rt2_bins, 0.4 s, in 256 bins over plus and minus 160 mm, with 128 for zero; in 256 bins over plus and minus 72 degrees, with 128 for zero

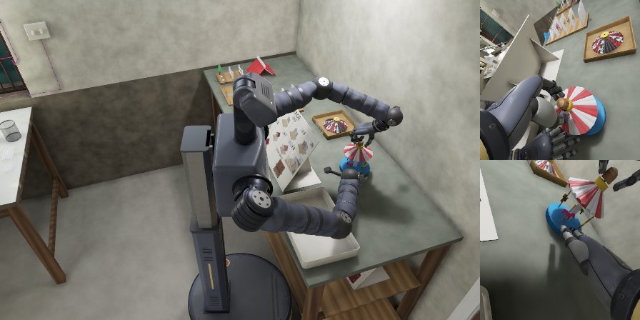R 508 227 3, 3 5 -100, 53 85 6, 30, tips 55 104 74, 27 144 97, 4 153 102, -18 145 97, -40 123 85. L 563 367 167, 0 1 -100, 80 -60 0, 33, tips 15 -23 124, 23 -71 125, 6 -71 125, -10 -40 66, -21 -39 59. Base. Camera 64 -945 1273, -3 74 -68, 100 1 -3

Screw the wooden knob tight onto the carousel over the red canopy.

0 128 128 128 128 128 128 217 128 128 128 128 128 128 128 128 128 128 128 128 128 128 128 128 131 128 127 128 125 201 128 123 128 128 134 128 128 135 128 128 128 128 128 128 128 128 128 128
